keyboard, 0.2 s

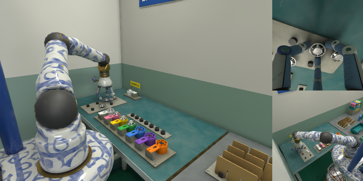R -195 392 986, 0 100 1, 87 0 49, 42, tips 0 -29 147, 25 14 147, -26 15 147. Base. Camera 416, 0 32 95, 100 1 0

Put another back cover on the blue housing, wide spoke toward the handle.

> r3 x18 thumb 0 3 0 index -3 -2 0 middle 2 -2 0
